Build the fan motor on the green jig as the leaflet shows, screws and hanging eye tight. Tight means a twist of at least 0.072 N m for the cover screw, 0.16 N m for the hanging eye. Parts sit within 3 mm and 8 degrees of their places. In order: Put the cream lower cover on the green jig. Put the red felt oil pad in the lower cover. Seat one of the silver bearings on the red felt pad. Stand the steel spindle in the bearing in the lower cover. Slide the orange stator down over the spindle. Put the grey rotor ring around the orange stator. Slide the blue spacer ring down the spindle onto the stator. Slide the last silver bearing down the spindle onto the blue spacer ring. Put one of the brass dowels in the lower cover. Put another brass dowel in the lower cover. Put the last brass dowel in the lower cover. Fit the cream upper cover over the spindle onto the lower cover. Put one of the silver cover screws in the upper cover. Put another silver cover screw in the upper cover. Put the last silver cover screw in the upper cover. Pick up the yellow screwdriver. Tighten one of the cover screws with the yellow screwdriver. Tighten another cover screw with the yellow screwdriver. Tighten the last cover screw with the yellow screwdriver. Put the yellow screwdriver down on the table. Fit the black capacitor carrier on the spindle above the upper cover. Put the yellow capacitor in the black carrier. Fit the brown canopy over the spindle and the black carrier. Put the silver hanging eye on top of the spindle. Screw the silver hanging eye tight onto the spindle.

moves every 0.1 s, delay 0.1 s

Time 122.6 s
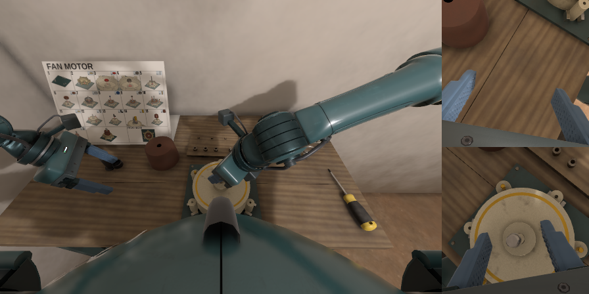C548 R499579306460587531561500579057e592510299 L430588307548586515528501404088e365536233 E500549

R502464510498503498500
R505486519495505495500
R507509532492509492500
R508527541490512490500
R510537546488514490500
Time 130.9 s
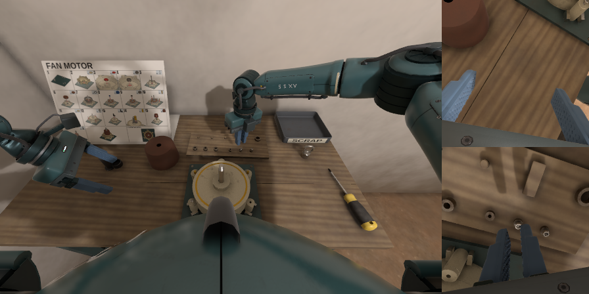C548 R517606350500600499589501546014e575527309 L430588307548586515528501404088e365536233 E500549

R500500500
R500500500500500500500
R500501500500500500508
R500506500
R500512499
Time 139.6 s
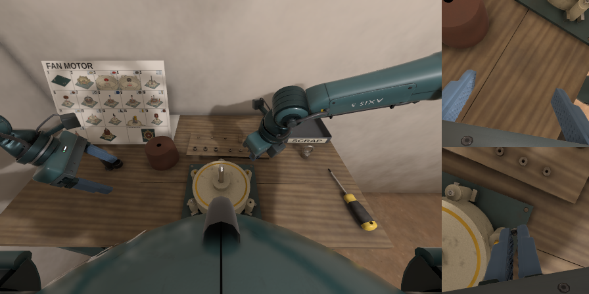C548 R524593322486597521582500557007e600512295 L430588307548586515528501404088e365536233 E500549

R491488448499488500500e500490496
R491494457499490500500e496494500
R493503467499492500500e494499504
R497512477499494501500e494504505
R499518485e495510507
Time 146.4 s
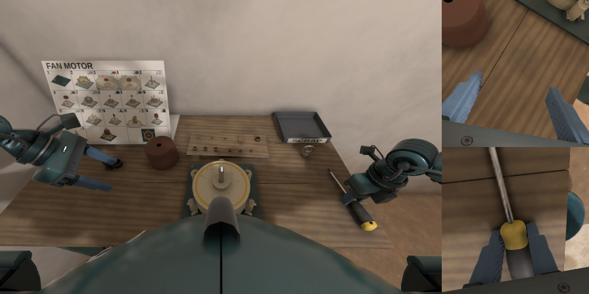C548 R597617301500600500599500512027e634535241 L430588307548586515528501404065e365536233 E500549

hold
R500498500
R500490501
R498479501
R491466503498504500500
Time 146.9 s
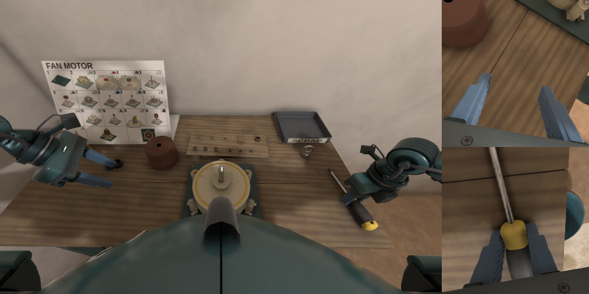C548 R597614301500600500599500512026e635535239 L430588307548586515528501404056e365536233 E500549

R481457506495508501500
R465461512492514501500
R452471515489518501500
R444478517487521502500
R442482518488522505500 L501499501
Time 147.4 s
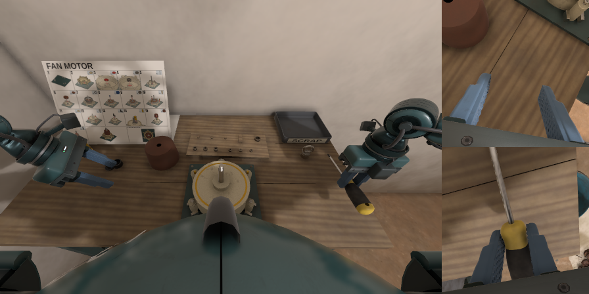C548 R584597305498599490600501494026e632530253 L430588307548586515528501404056e365536233 E500549

R441484518489522507500 L507492504
R440485519489522509500e475491543 L515484509500500499500
R440486519490522510500e475493537 L526473516501500497500
R439485520490523510500e475496533 L535463521501501496500
R439485520490523510500e475500530 L540457524501501496500
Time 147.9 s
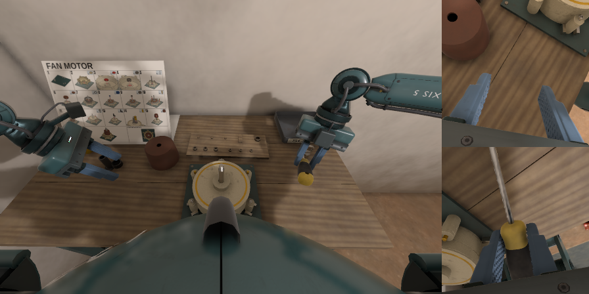C548 R552588314478594472589507455026e619524279 L436582310550585515528500404056e365534239 E500549

R439485521490523511500e475502527 L542455525501500496500
R439485522490523511500e474501525 L542455525502500496500
R440485522490522510500 L542455525502501496500
R440484523491523510500 L542455525502501496500
R441485523491523510500 L541459524501500496500
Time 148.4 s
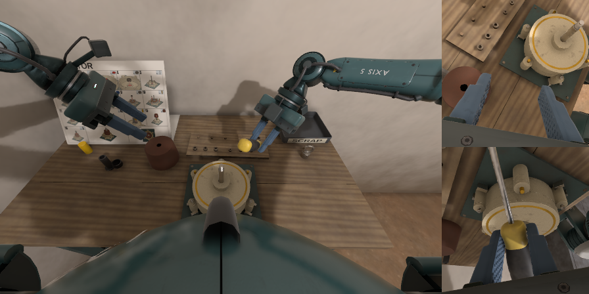C548 R516579325448580469559508419026e602525296 L461556324556581516527501404056e374519267 E500549

R444485521491521510500 L539474521501500496500
R450486520492519509500 L535493517e521487527
R463490516494515507500 L527509512e516493520
R476494511497510505500 L518515507
R489497506499506502500 L509512503
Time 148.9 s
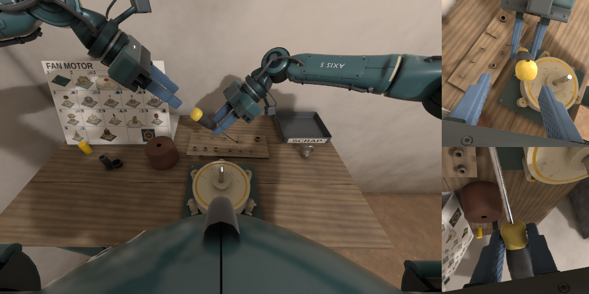C548 R491572334429567478529500404026e591527303 L479550333560579516526500404056e384514281 E500549

hold
hold
hold
hold
hold
L504508501
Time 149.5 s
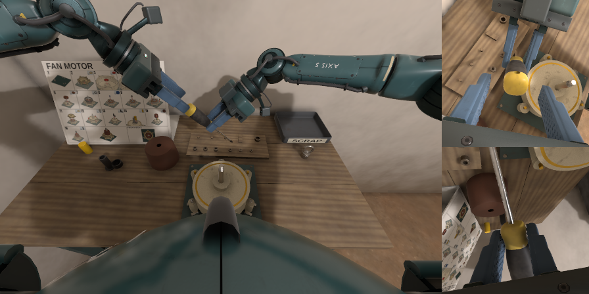C548 R489572335427566481526500403026e591527303 L480552333560578517527500404056e384514281 E500549

L509516503499500501500
L515523505
L517525506
L516523505
L512517504
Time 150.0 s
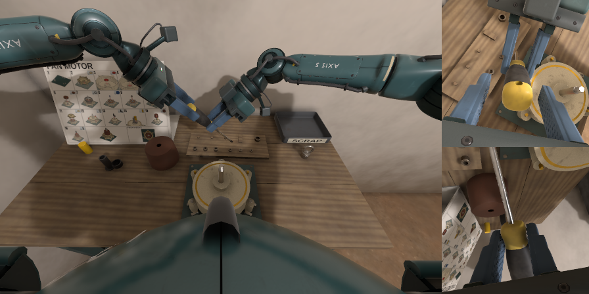C548 R489572335427566481526500403026e591527303 L486561335559579516526500403056e389516287 E500549

L507510502
hold
hold
hold
L500499500500500501460
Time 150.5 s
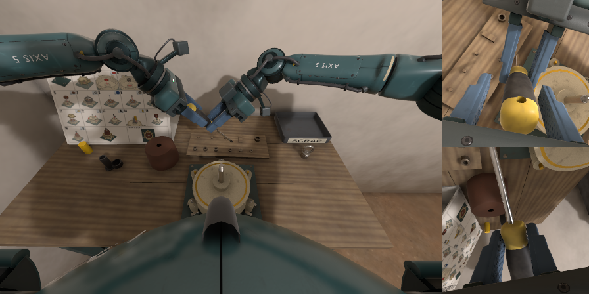C548 R489572335427566481526500403026e591527303 L489565336559579516526500404056e391517289 E500549

L500500500500500501460
L500500500500500500460
L500500500500500500460
L499500502500500500467
hold
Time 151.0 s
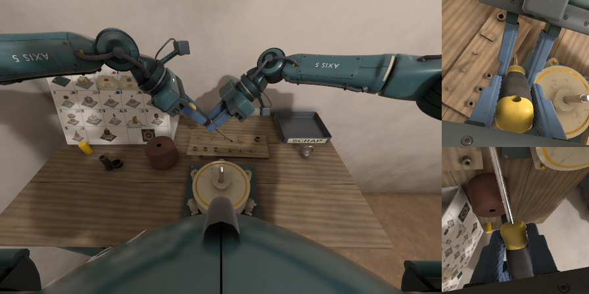C548 R489572336427566482525500403026e591526303 L489565336559579515526499403033e391517289 E500549

hold
hold
R500500498500498500526
hold
hold
hold
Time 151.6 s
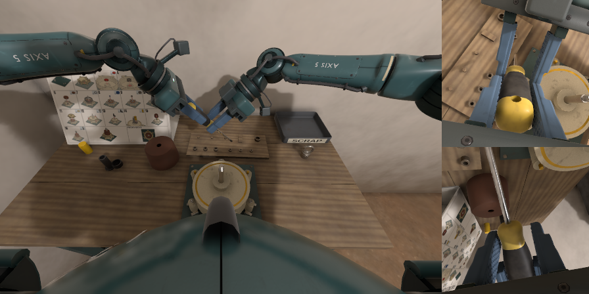C548 R489572335427566480526500403045e591527303 L489565336559579516526500403033e391517289 E500549

hold
hold
R504496501
R510491503
R519483505
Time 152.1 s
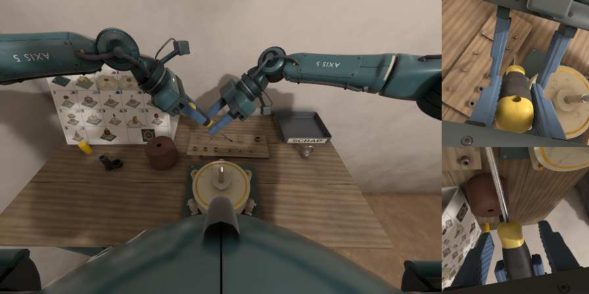C548 R491571336427566480526500404052e591526303 L489565336559579516526500403033e391517289 E500549

R528478507
R537478509 L501499500500496500500
R544483510 L502498500498488502500e504486499
R548489509 L503497500496479503500e512471499
R549492508 L504495500493469505500
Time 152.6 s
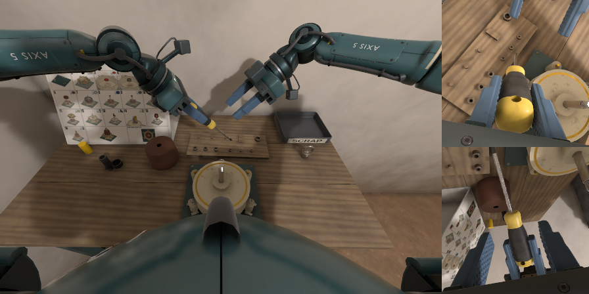C548 R511561340427566480526500404052e603524296 L490564336554581522541497409033e393511289 E500549

R549493509 L504494499492461506500
R550493509 L504494498491456506500
R551494509 L504493498490454506500e542461504
R550494509 L505493497490454506500e547465504
R546494509 L505493495490453505500e548471503
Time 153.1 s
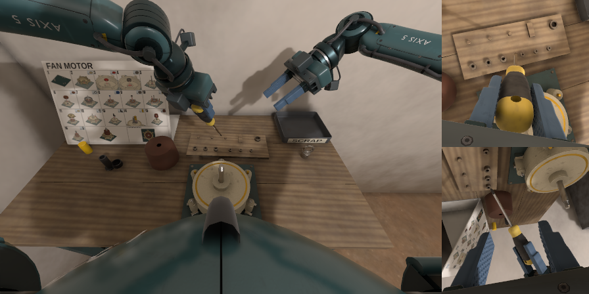C548 R538557345427566480526501404052e611524289 L492561335520590538593494465033e412490291 E500549

R534496506499500500500 L505493494489453502500e544479502
R521498504 L506493493489453500500
R509499502 L508493493490454497500
L509493492491454495500
R500500500 L509492492492454493500
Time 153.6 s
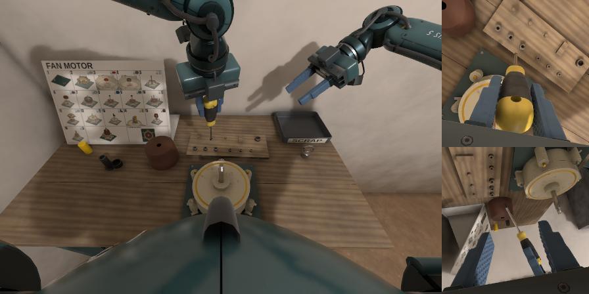C548 R548555347427565480526500404052e613525287 L495558332494597524587494548033e431483291 E500549

L510493493492455492500
L511493493492455492500
L511495493493455492500
L510500494493458492500
L509506495494466493500e506498499
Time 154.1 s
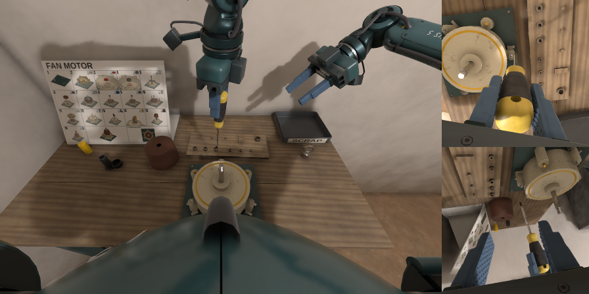C548 R548555347427566480526500404052e613525287 L501556328497600506523495597033e437481291 E500549

L506515498497480496500e506501502
L502517499499491499500
L500511499
hold
L500500500
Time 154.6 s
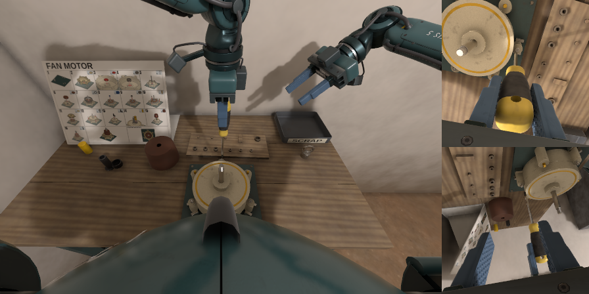C548 R548556347427566480526500404052e613525287 L502561327500600502504498600033e439482292 E500549

hold
L499502501
L498509503
L497513503
L498510502
L499505501
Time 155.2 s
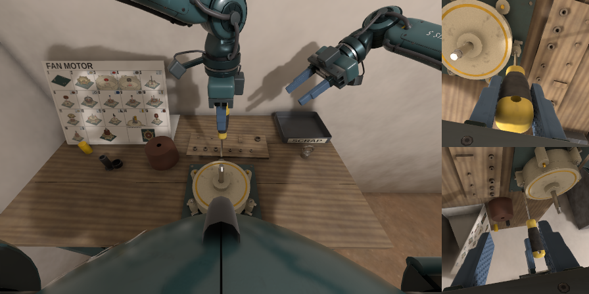C548 R548556347427566480526500404052e613525287 L501565328500600502504498600033e439484293 E500549

L500506500
L500508500500509500500
L499506501500532500500
L499506501500552500500
L499506501500560500500
